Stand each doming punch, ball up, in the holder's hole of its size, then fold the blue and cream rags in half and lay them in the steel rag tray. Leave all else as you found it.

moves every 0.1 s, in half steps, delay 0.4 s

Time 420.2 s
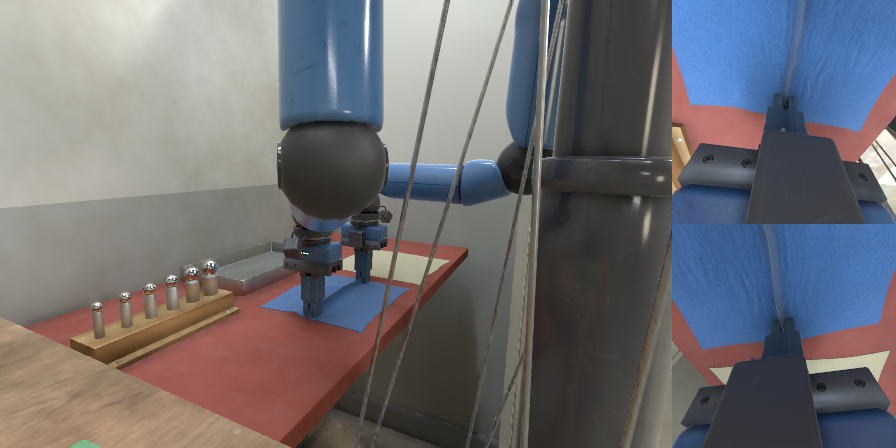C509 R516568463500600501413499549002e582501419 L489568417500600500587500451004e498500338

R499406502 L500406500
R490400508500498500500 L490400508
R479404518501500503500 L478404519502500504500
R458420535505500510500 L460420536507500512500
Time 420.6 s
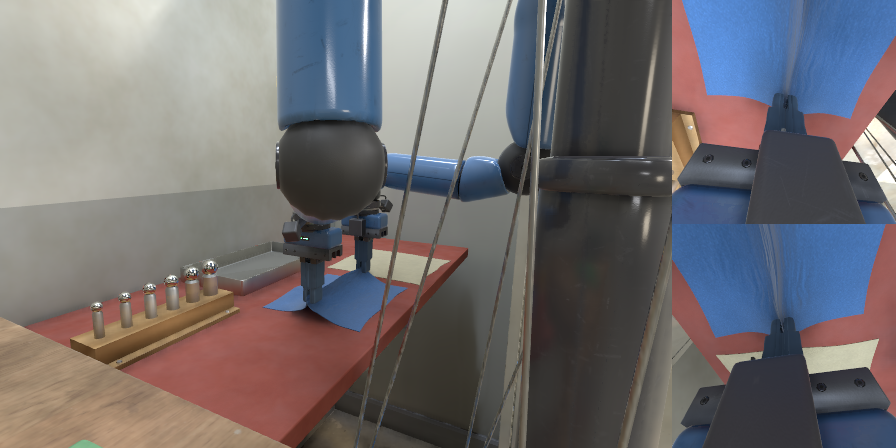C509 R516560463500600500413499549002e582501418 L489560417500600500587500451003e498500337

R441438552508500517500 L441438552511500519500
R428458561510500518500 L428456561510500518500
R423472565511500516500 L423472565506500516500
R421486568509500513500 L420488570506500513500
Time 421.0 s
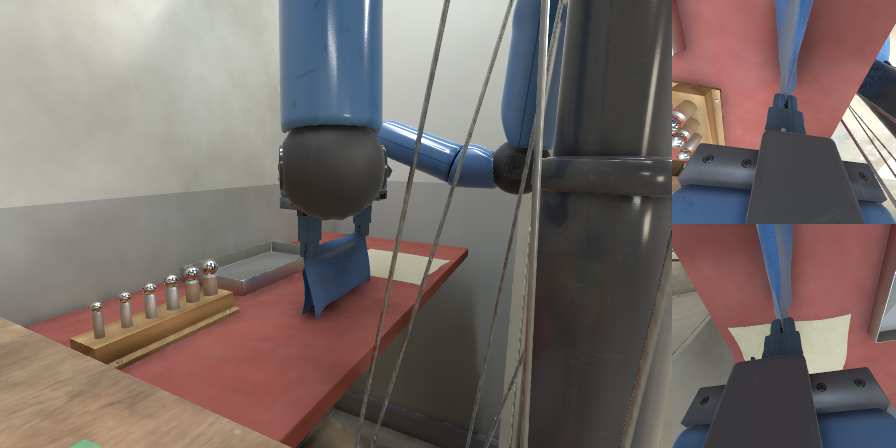C509 R514539465498600501413498549002e578501421 L487539419499600501587502451003e498500341

R420498570507500512500 L420498570506500513500
R421502568505500510500 L418502569507500512500
R419502567505500510500 L419502567505500510500
R419502567507500512500 L421502568505500510500
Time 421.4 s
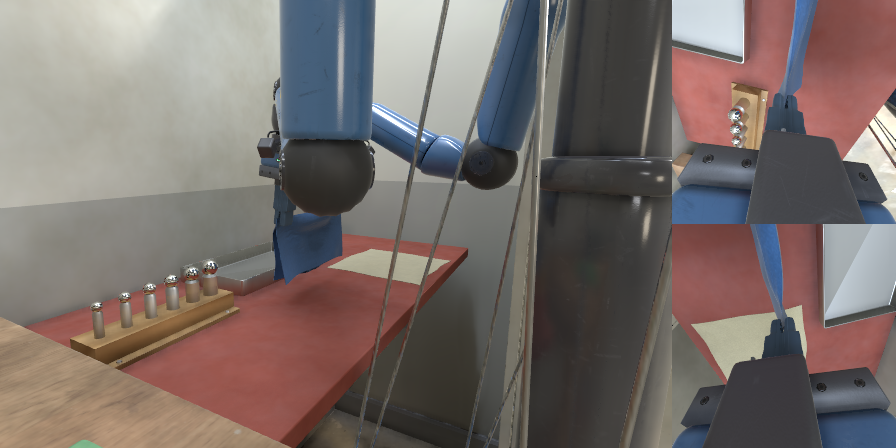C509 R499528478486599508414484548002e567499429 L472528431487599508586515451003e496501354

R421502568508500510500 L420502570507500512500
R421502568508500510500 L420502570508500510500
R421502568505500510500 L421504568506500509500
R427502562505502510500 L427504562506500509500
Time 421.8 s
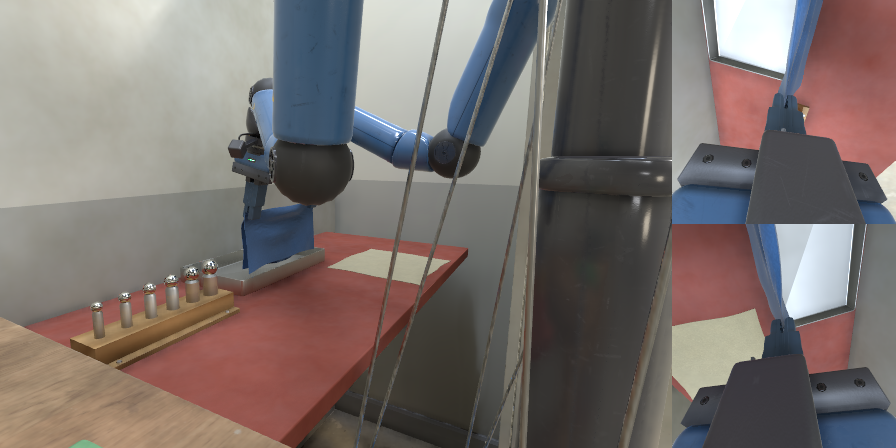C509 R481528493479597511415476548002e554494440 L455528446479597511585524452003e491500369

R437502554506502509500 L436502556506500509500
R454500539505500508500 L455500540505500508500
R472498522 L475500524
R490500508 L489500510
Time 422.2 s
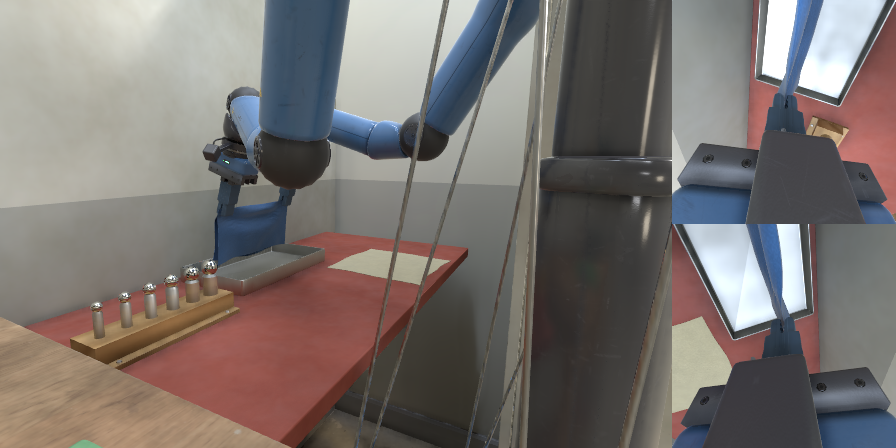C509 R463529508472595516417468546002e542486450 L437529461472595515583532453003e484496382

hold
R501500498
hold
hold
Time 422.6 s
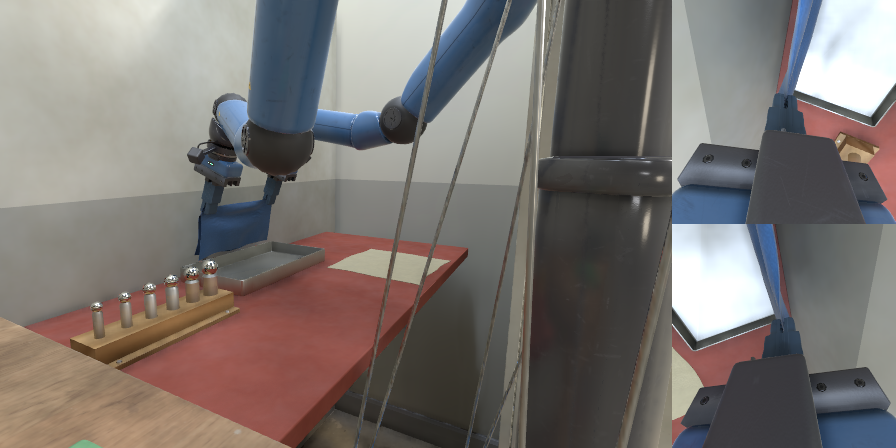C509 R453529517468593518419463546002e534478457 L426529471468593518581537454003e479492390

hold
R500510500 L502510501
R501524498 L503524499
R504542498 L505544496
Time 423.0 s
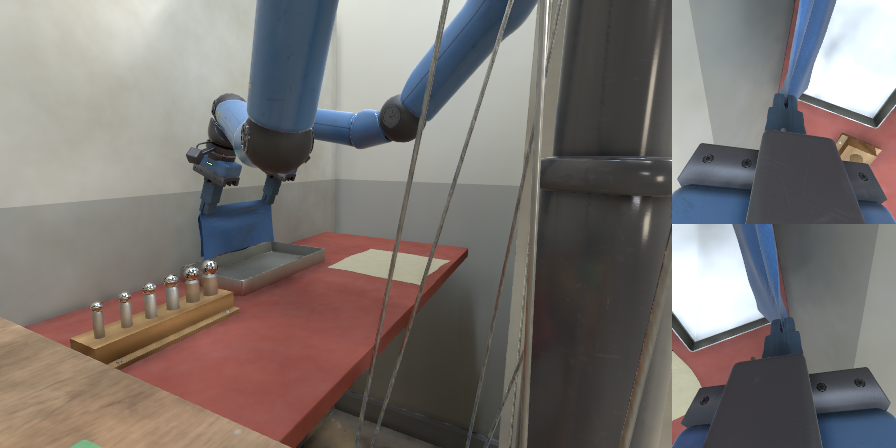C509 R452529517467593518419463546002e534477457 L426529471468593518581537454003e478492390

R509556494 L509556494
R519558489502500501500 L519556489502500501500
R530550483 L530550483
R537542479 L537544479
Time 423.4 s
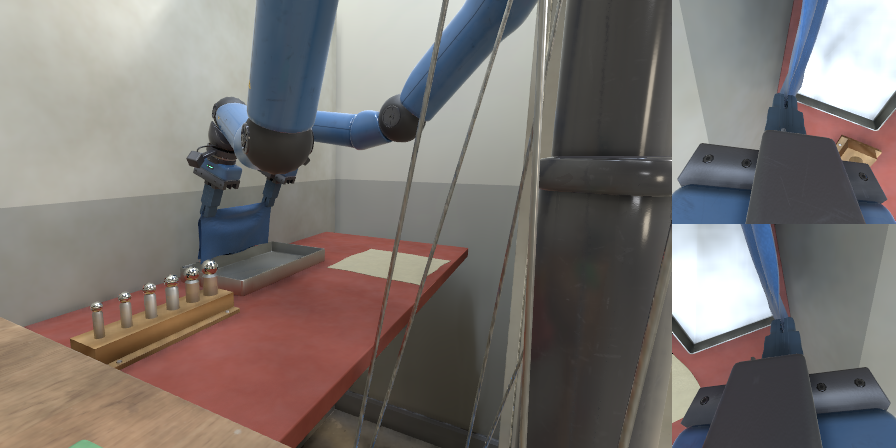C509 R452532517468593518419463546002e534477457 L426532471468593518581537454003e479492390

R541540476 L540538478
R540540478 L541538476
R537540479 L538540477
R533538481 L535540479
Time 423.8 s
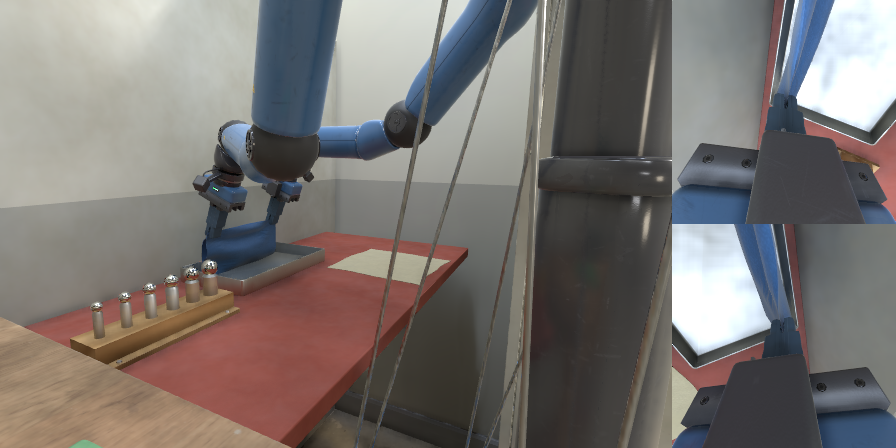C509 R456544515468593519419463546002e538481454 L430544469468593518581537454003e482494385

R532538483 L532538483
R532540483 L531540482
R530538483 L530538483
R523530486 L523530486
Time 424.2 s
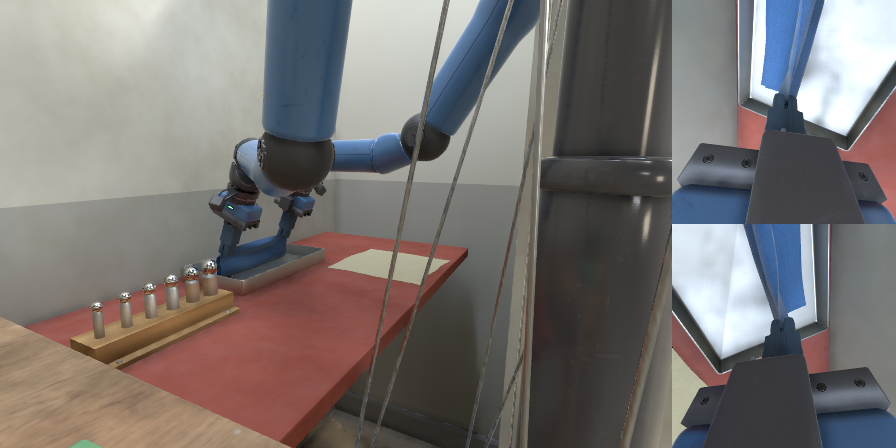C509 R465553510467593519419462546002e545488449 L438553464467593518581537455003e486497378

R516520489 L516520489
R509510494 L509512494
R503504499
hold
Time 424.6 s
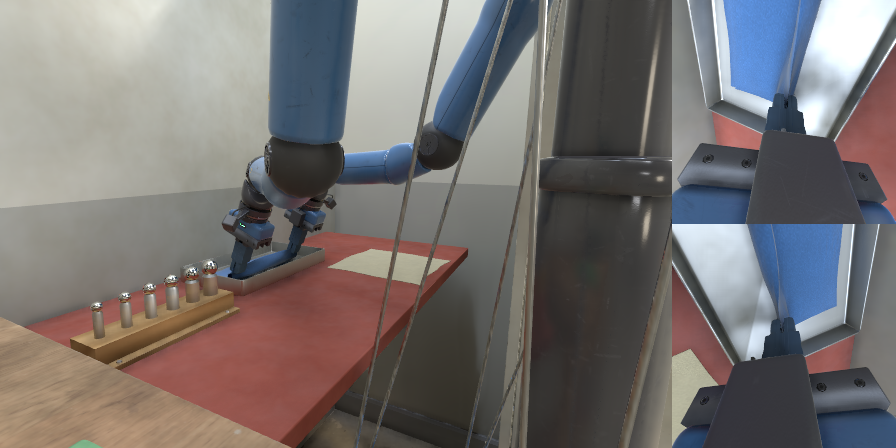C509 R472561506467593519419462546002e551492445 L445562460468593518581537455003e489499374

hold
R500498500500500500513 L500498500500500500514
hold
hold
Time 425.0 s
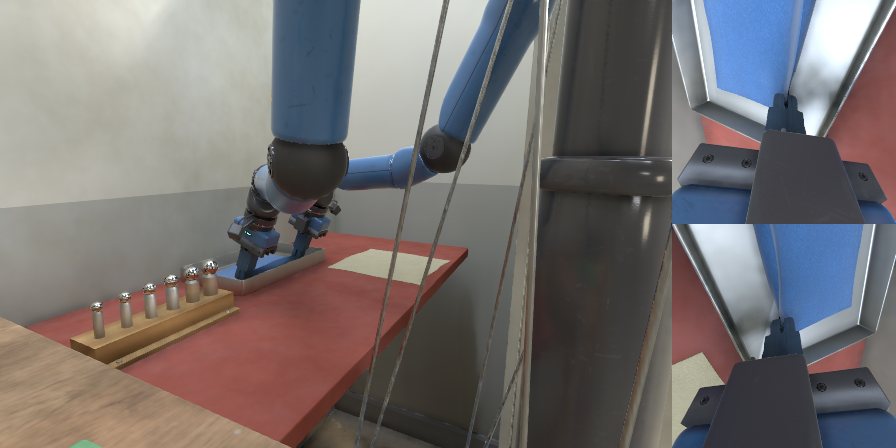C509 R474564505467593519419462546002e553493443 L448564459468593519581537455003e490499372

hold
hold
hold
R501496498 L500498500
R505482496 L507484497
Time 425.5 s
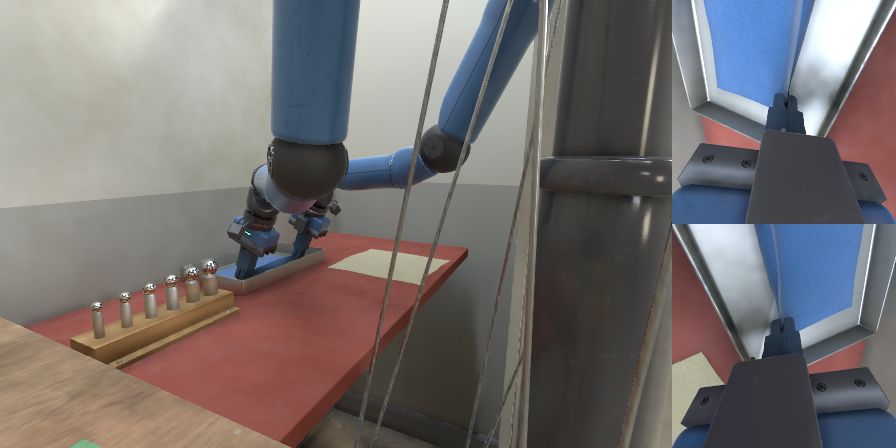C509 R474564505467593519419462546002e553493443 L447564459468593518581537455003e490499372

R512464493 L513464494
R526440493 L524440492
R545426493498500499527 L540424493498500499526
R569442506495502492500 L567440507496502495500
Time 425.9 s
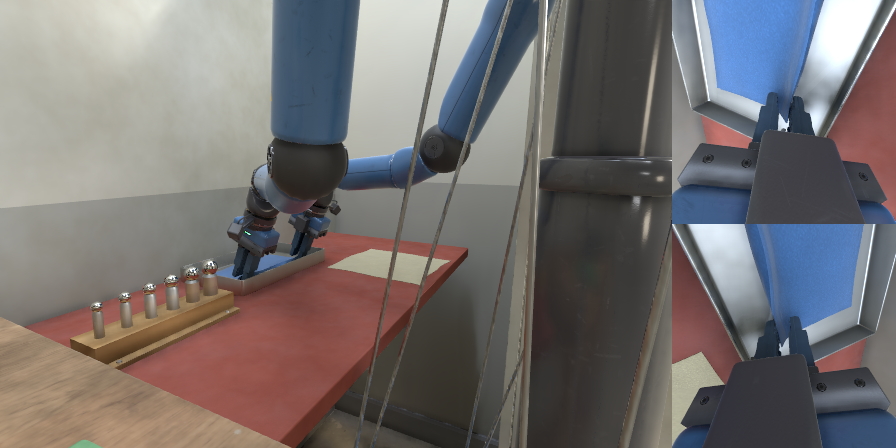C509 R474564505467593519419462546015e553493443 L447564459468593519581537455017e490499372

R591470520493502488500 L588468523493502488500
R602490530491502487500 L597490534490502486500
R604502534490502486500 L601500539490502486500
R605504536491502485500 L602504537493502486500
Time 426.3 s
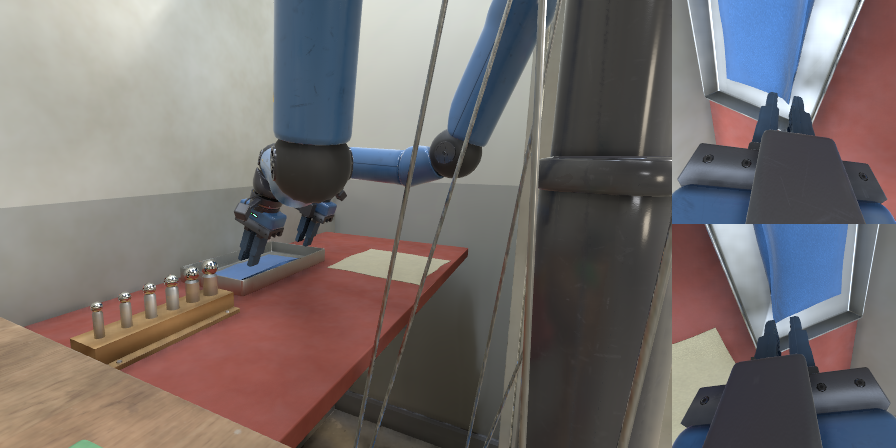C509 R480552504467593519419463546015e558495439 L453552457468593518581537454017e492500369

R604506534493502486500 L602506534493502486500
R605508532493502486500 L602506534493502486500
R605510532493502486500 L602508534493502486500
R604510534493502486500 L602510534493502486500
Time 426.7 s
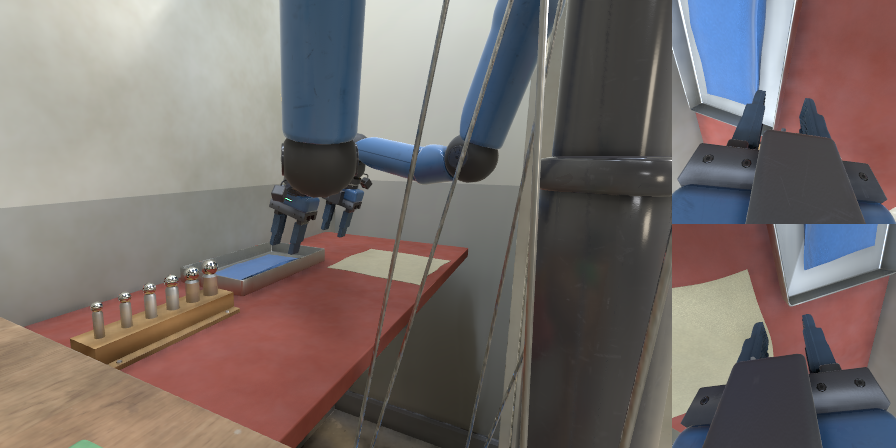C509 R501548509476596513417473549042e565497439 L473548463476596513583527451043e494498376

R604512534491502485500 L601512536491502485500
R602514534491502485500 L599512535491504485500
R594512532494504487500 L593510533494504487500
R573508523495502490500 L572508525495502490500
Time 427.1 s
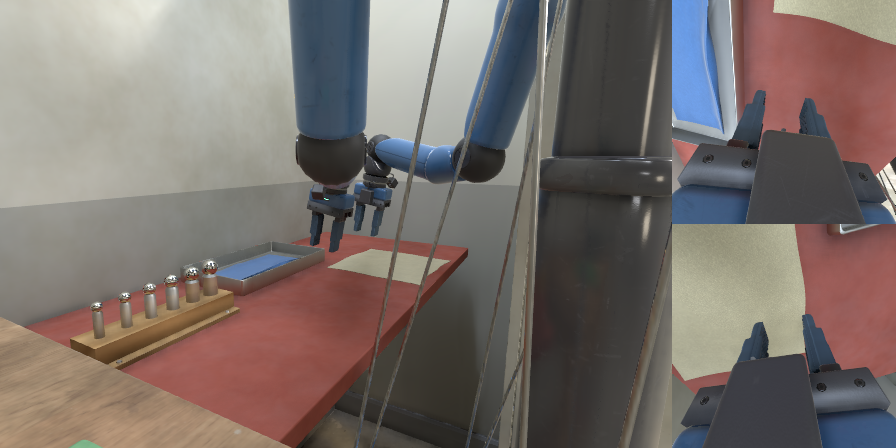C509 R524550516486599508416484551042e570497442 L496550471486599508584516449043e498495387

R549504512495500492500 L545504515497500493500
R525500506 L522500507
L504500500499500497500
hold
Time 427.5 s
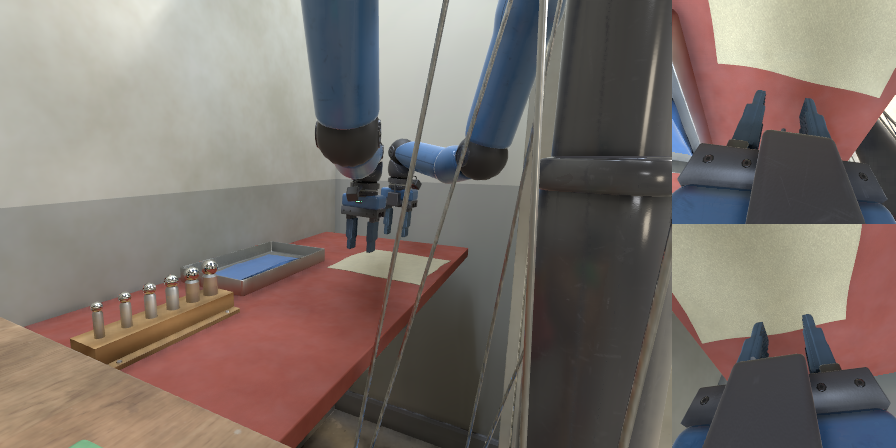C509 R546553524497600502416496554042e573496447 L517553479497600501584504446043e505488399

hold
R500512500 L500512500
R500528500 L502526501
R500544500 L503542499
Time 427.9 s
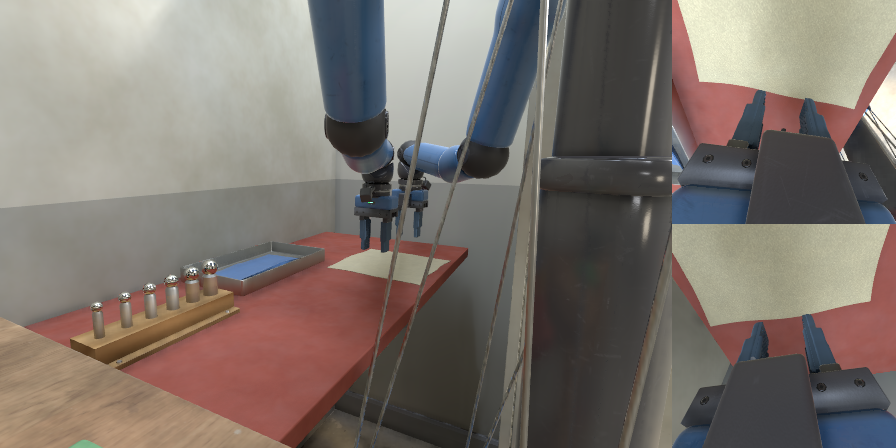C509 R553553526500600500416500554042e574496449 L524553481500600499584500446043e507485403

R499552502 L501554498
R498546499 L499548497
R498534499 L501534498
R500524500 L501522498
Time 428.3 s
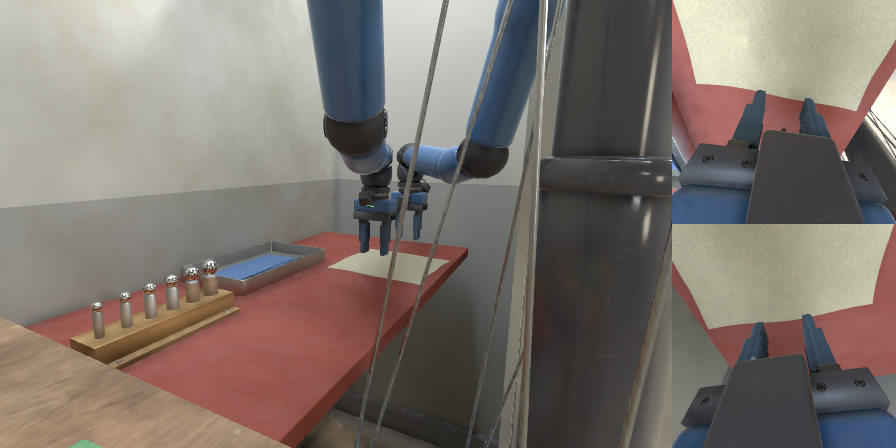C509 R553556526500600500416500554042e574496449 L524556481500600499584500446043e507485404

R500516500502500501491 L501516498502500501491
R501508498 L500508500
R501506498500500500490 L500506500500500500490
R500506500498500499490 L500508500
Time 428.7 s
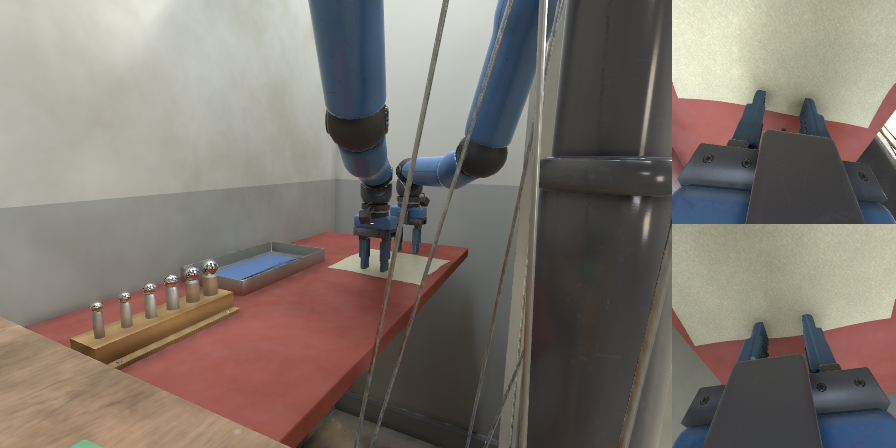C509 R552566526500600500416500554042e573495450 L524566481500600499584499446043e508483407

R499508502500500500490 L500508500500500500490
R499508502500500500491 L500510500500500500490
R500510500500500500490 L498510499500500500490
R500508500497500501492 L498510499500500500490
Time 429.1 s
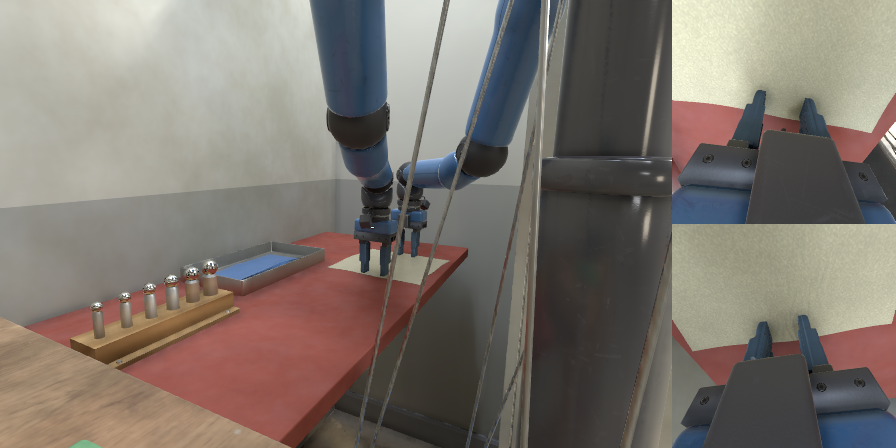C509 R553568526500600501416500554033e573495450 L524568480500600500584500446041e508482407

R500508500497500501493 L498508499498500499490
R500506500 L498508499498500499492
R500506500500500500495 L499508497500500500493
hold
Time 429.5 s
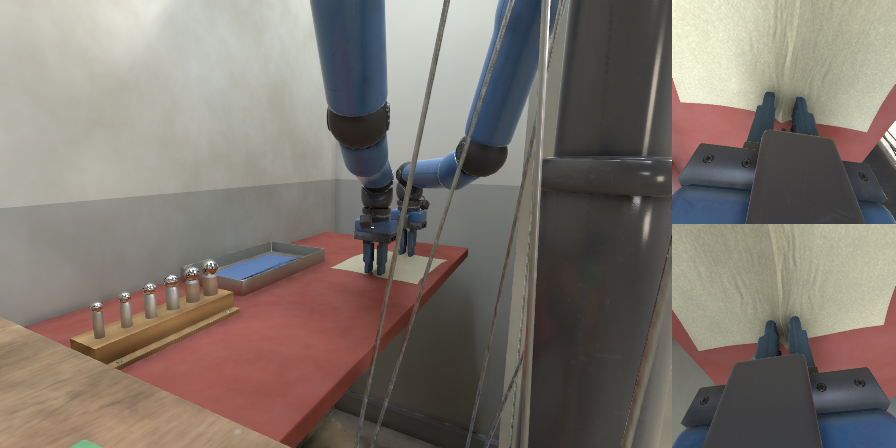C509 R553568526500600501416500554015e573495450 L524568481500600500584500446023e508482407

L500506496497500501495
hold
hold
R501492498 L499494497
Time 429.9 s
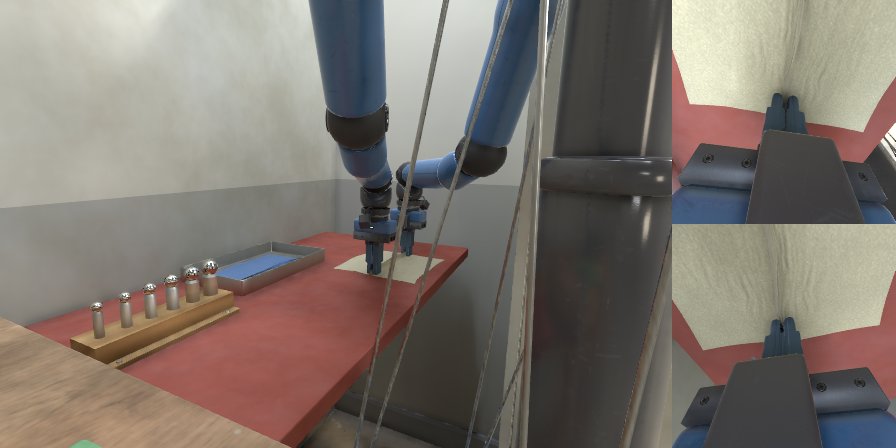C509 R552568526500600500416500554002e573495450 L524568481500600501584500446005e508483407

R501478498 L501480498
R500458500 L502458501
R499440497 L500438500
R499418497 L498418499
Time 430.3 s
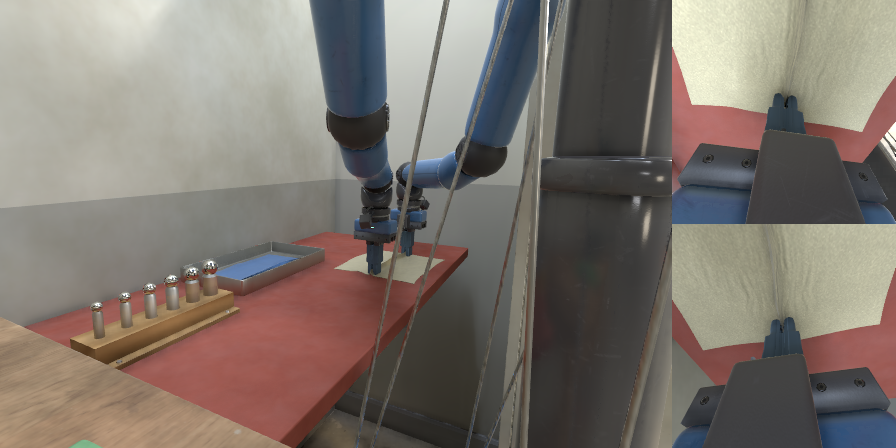C509 R552568526500600500416500554002e573495450 L524568481500600500584500446003e508483407

R498404499 L497406498
R487398499502498501500 L488400497501498503500
R471404498502498504500 L472402496503498507500
R444420495505500510500 L444420495507500512500
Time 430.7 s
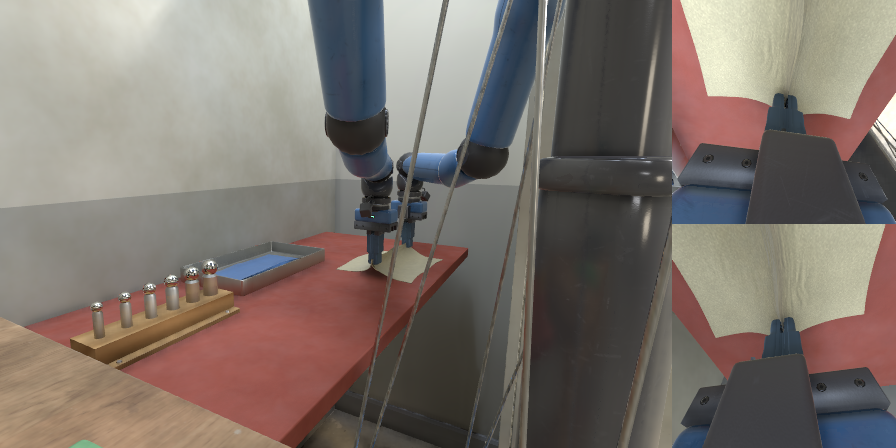C509 R553560526500600500416500554002e574496448 L524560481500600500584500446003e507485404

R419438493508500517500 L420438492509500515500
R402458490510498518500 L403458488510498518500
R396472488509498515500 L397474486508498517500
R393488489507498512500 L394490487506498513500
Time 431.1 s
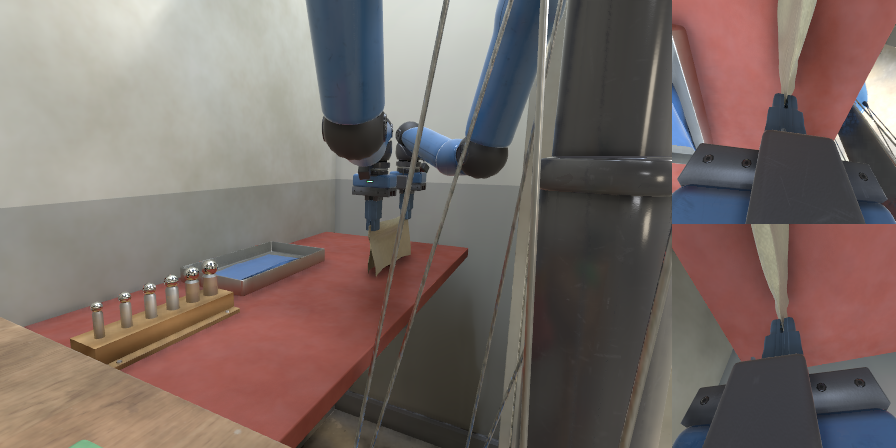C509 R549538525498600502415497553002e573495449 L521538480498600502585502447003e506487401

R393498489505498510500 L393498489505498510500
R393502489505498510500 L394502487505498508500
R392502490506498509500 L396502488505498508500
R393502489505498508500 L396502488505498510500
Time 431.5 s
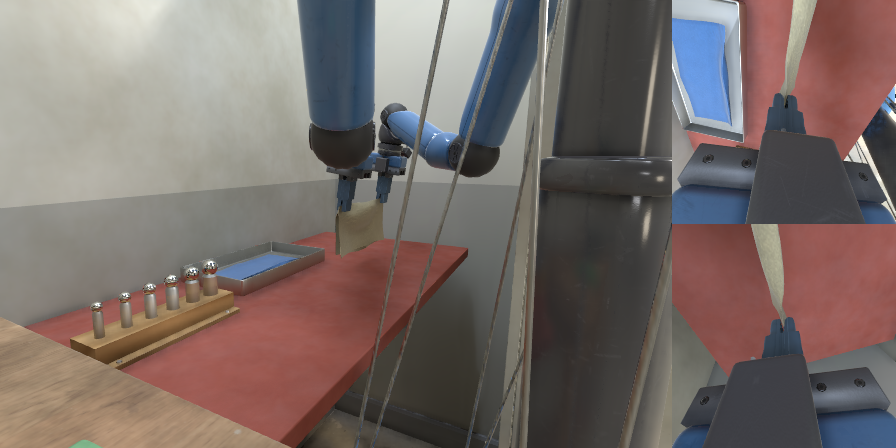C509 R529528523487599509416484552002e568495449 L502528478487599509584516448003e501490396

R394502487504500509500 L396502488505498510500
R395500490504500509500 L397502486505498508500
R393500489506498509500 L396502488505498508500
R393502489506498509500 L394500487505500510500
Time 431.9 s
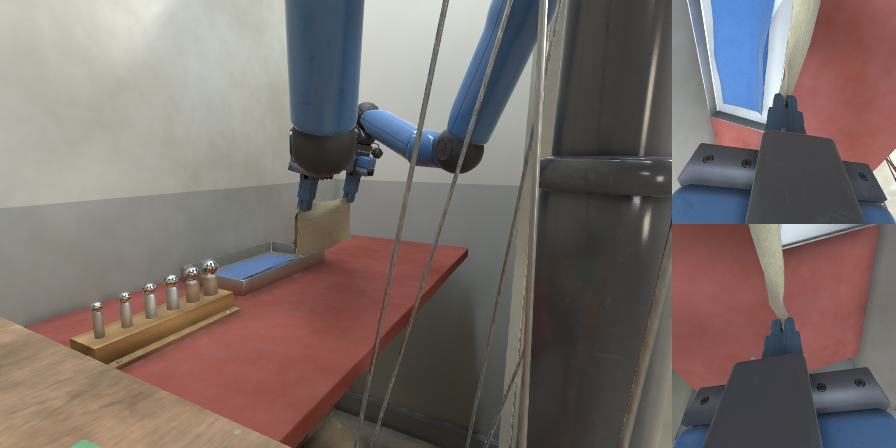C509 R506528521480597512416477550002e561493450 L478528475481597512584523450003e494493391

R395502490505498508500 L396500488505500510500
R402500490505498508500 L403502488505498508500
R413500492505498508500 L414500490503498507500
R438500493503500507500 L439500492
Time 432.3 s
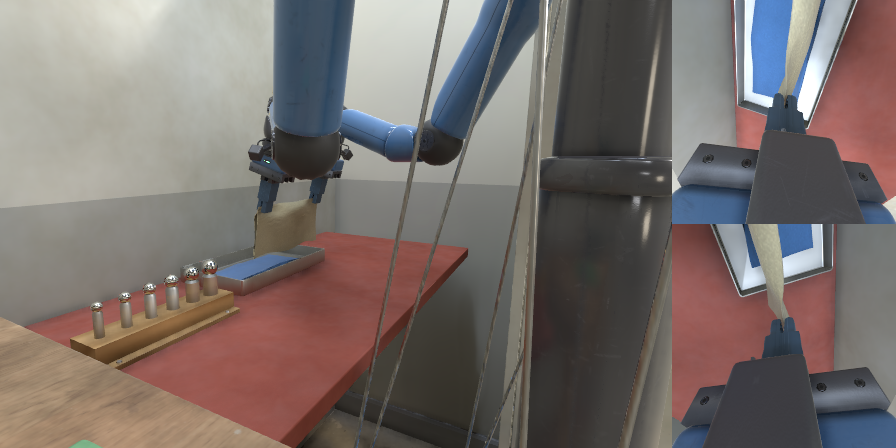C509 R482529518474595515418470548002e551489452 L455529473475596515583529452003e488494389

R464498496502500504500 L466500495502500504500
R487500499 L487500499
R497498501
hold
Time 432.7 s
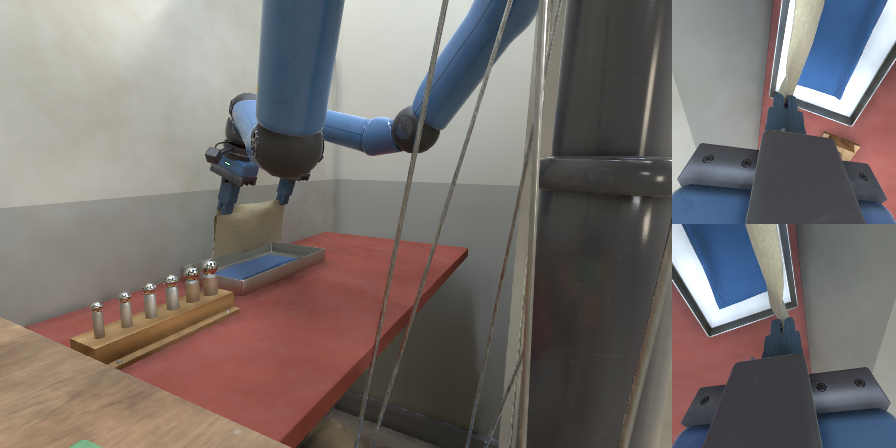C509 R460529516469593518419464546002e539482454 L434529470469594517581535453003e482493388

hold
hold
hold
hold
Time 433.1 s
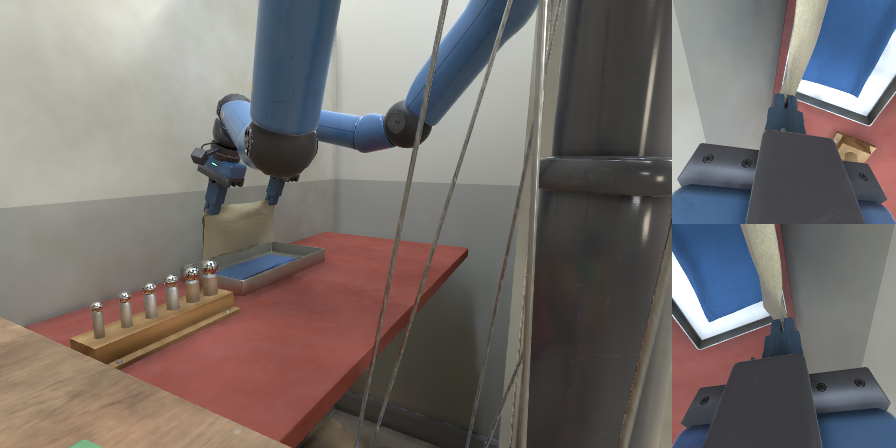C509 R455529515468593519419463546002e537480455 L429529469468593518581537454003e480493388

R503512499 L501512498
R504528498 L504528498
R508548495 L508546495502498501500
R514560493 L515558491
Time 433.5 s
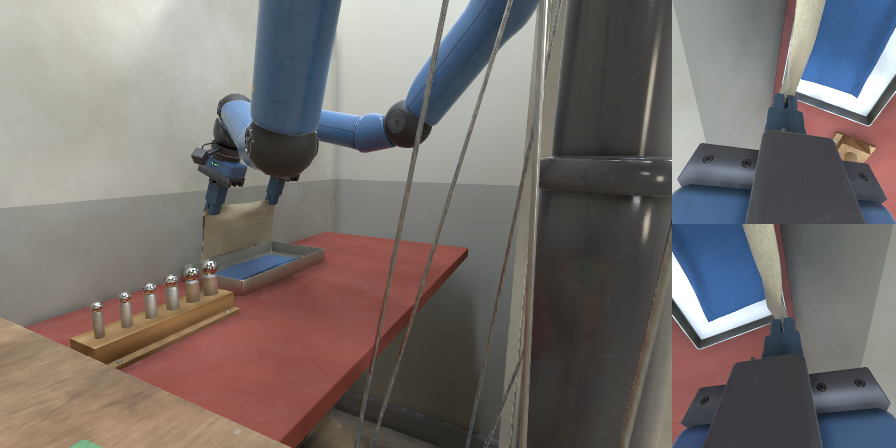C509 R455529515468593519419463546002e537480455 L429529470468593518581537454003e480493388

R527558487 L527558484
R537548479 L537550479500500500500
R542542475 L544544476
R545542474 L545542474
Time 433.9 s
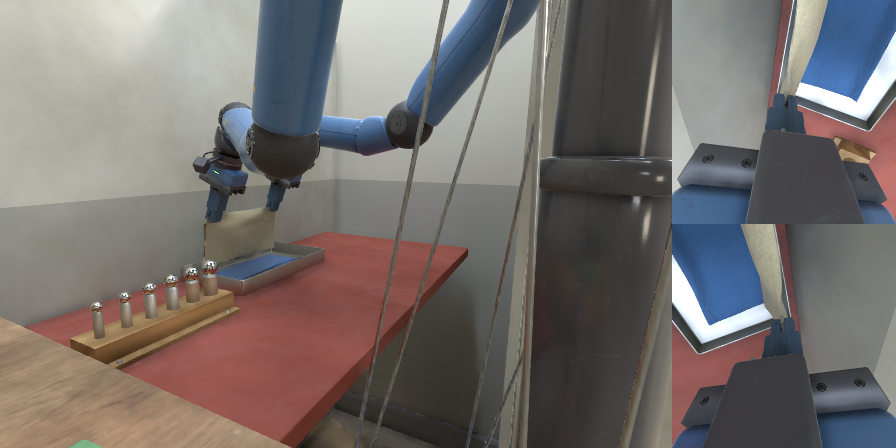C509 R456535515468593519419463546002e537481454 L430535469468593518581537454003e481494386

R544542476 L542540475
R540542478 L540540478
R537540479 L537540479
R536540480 L535540479
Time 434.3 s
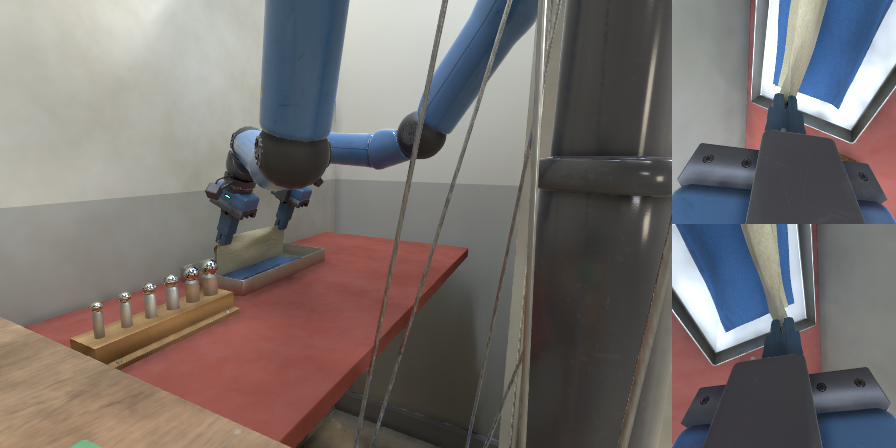C509 R463547511468593519419463546002e544487450 L437547465467593518581537455003e486497380

R529532485 L530532483
R520522487 L522522488
R512512493 L512512493
hold
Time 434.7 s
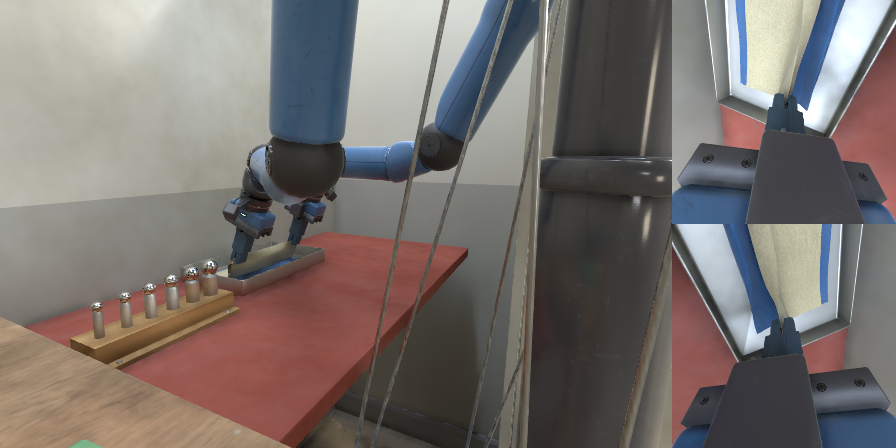C509 R472556506468593519419463546002e552492444 L446556460467593518581538455003e490499373

hold
hold
hold
R500498500500498500513 L500498500500500500514
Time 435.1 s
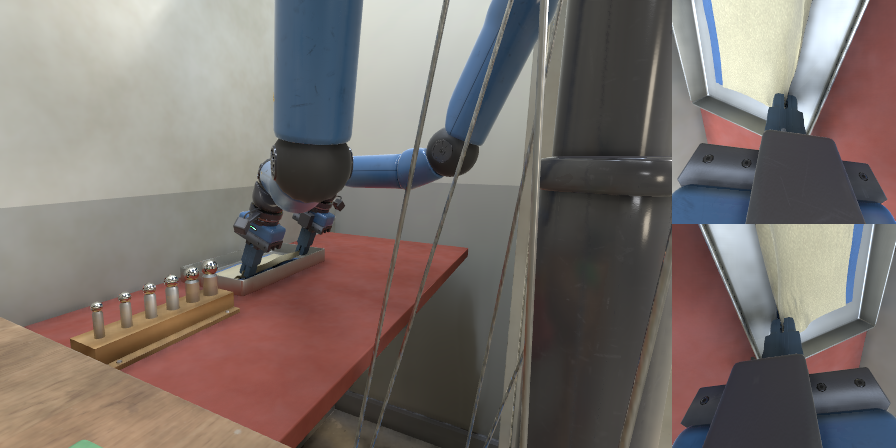C509 R477561503467593519419462546002e556494441 L451561457467593518581538455003e491499370

hold
hold
hold
hold
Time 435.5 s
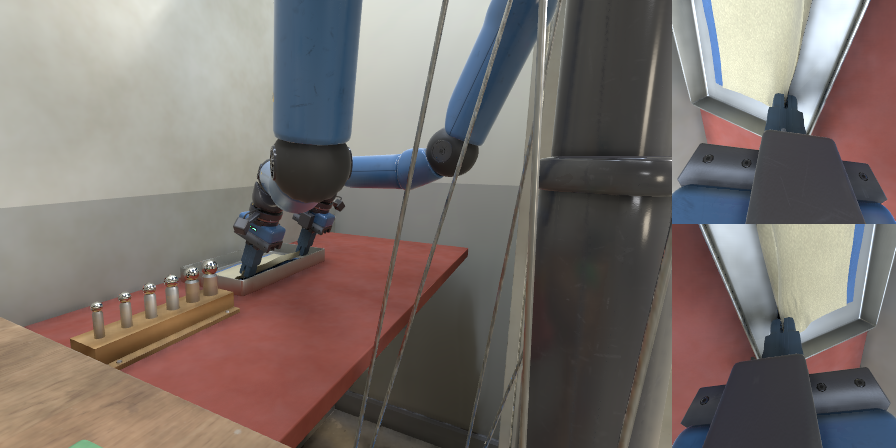C509 R477561503468593519419463546002e556494441 L451562457468593518581537455003e491499370

hold
R502496497 L502496497
R508482495 L508482495
R514462493 L514462493
